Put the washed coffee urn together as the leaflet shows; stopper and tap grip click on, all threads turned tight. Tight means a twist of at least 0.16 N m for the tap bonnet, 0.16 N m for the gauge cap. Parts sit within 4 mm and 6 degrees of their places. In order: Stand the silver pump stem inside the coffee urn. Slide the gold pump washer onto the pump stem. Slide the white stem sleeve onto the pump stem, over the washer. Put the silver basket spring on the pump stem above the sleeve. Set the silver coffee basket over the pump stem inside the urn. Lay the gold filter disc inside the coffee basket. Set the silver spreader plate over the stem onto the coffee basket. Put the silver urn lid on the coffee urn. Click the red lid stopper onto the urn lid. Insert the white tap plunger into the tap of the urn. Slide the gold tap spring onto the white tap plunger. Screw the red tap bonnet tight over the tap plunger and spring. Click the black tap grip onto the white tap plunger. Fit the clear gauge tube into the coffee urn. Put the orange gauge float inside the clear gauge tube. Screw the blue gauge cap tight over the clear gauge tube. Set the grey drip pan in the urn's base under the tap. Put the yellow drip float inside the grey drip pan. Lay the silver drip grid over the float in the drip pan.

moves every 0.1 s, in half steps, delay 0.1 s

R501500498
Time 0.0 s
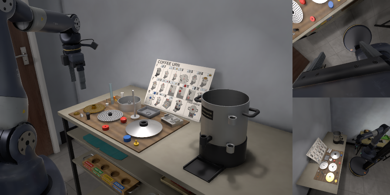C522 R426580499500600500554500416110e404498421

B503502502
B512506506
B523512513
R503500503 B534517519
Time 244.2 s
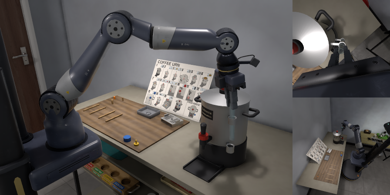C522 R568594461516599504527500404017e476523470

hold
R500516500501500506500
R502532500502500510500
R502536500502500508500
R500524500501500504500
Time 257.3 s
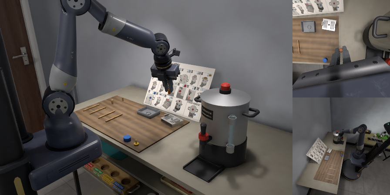C522 R521599519516594531588501452011e441501484

R554466410
R551468415
R548470420
R539474435
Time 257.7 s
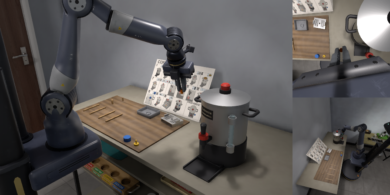C522 R532591500516594531588501452011e446503479

R530482454
R515490476
hold
hold
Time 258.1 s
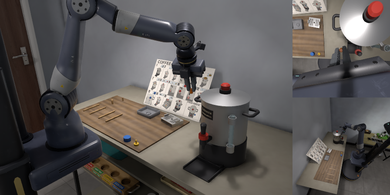C522 R537588492516594531588501452011e449504477

hold
hold
hold
R499500502
hold
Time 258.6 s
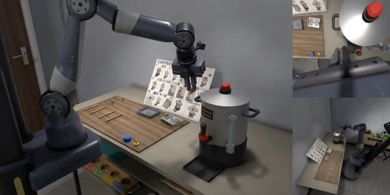C522 R537588492516594531588501452011e449504477

R499500502
hold
hold
hold
B500492500
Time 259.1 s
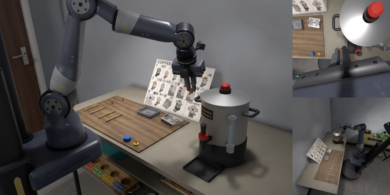C522 R537588492516594531588501452011e449504477

B500478499
B500464499
B499452499
B499444499
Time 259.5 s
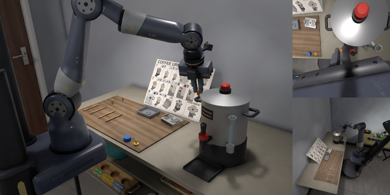C522 R547588482516594531588500452011e459504467

B500443498
B500446498
B500452499
B499461500
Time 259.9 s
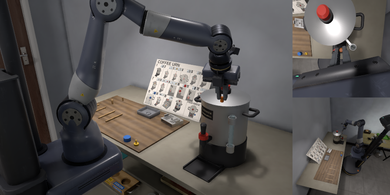C522 R563588466516594531587501451011e472504454

B500476499
hold
hold
hold
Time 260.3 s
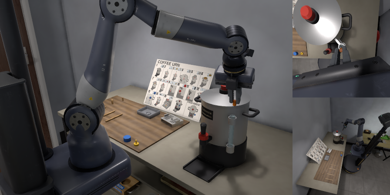C522 R568588461516594531587501451011e480504446

hold
hold
hold
hold
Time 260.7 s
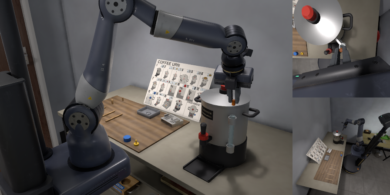C522 R569588460516594531587501451011e480504446

R499510502
R499522506
R499524506498500500500
R499518504
R499510502
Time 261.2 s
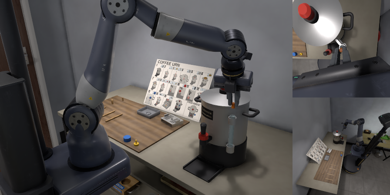C522 R569592461516594530587500451011e481505446

hold
hold
hold
R500512500
R500526500
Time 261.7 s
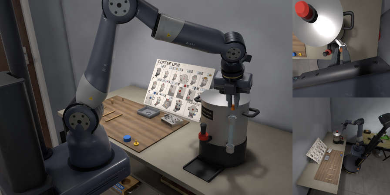C522 R569593461516594530587500451011e482505446

R500528500
R498520499
R498518499
R498516500
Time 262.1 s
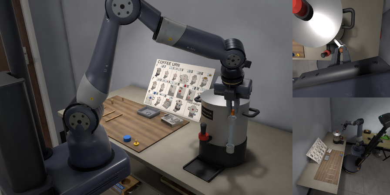C522 R569599461516594530587500451011e484506446

R500510500
hold
hold
hold
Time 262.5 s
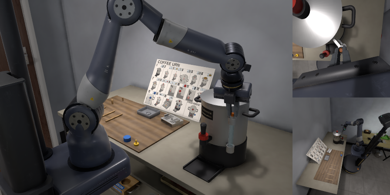C522 R569601461516594530587500451011e485507446

R498498500500500498517
hold
hold
hold
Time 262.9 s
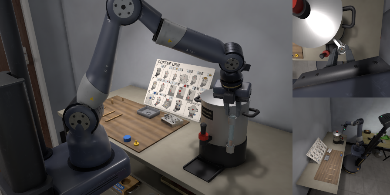C522 R569601461517594530587500451028e484506446

hold
hold
hold
R500470498500498502500
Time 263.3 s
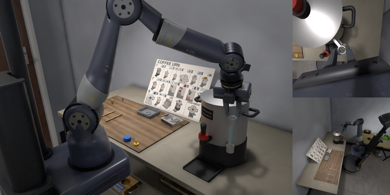C522 R569601461517594530587500451028e484506446

R494446501500496502532
R468460514498490500500
R441496529494484501500
R424524535492480502500
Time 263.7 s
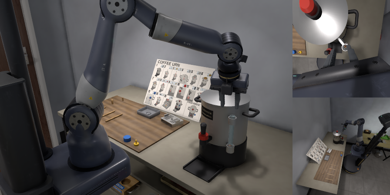C522 R564594464514594530590500456041e480504447

R415540540492478502500
R409548541494476501500
R411548541494476501500
R413546540493478504500
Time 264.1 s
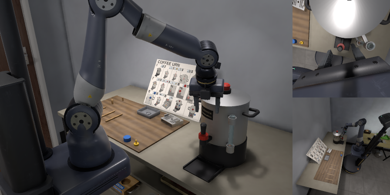C522 R544604473508596526597499474060e470501450

R413546540493478504500
R414546542492478502500
R416546543492478502500
R415548548492476502500
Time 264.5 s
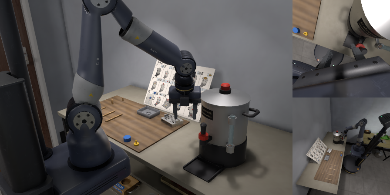C522 R528613481503598521599499488060e466500453

R417548547492476502500
R419546549494478501500
R420548551494478501500
R424548552494478499500
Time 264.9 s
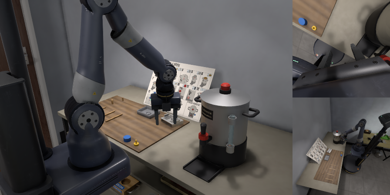C522 R510624492499599516600500505060e464500458

R425548554494478499500
R429546555494478499500
R428548557494478499500
R428548559495478497500
